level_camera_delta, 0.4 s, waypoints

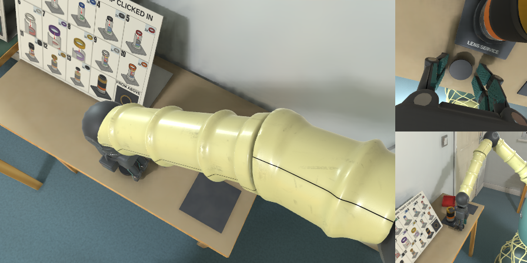R -125 701 217, 1 100 0, 88 -1 -47, 62. Camera 1460, 7 91 41, 100 -8 0

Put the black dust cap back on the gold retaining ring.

R499501500500500500473
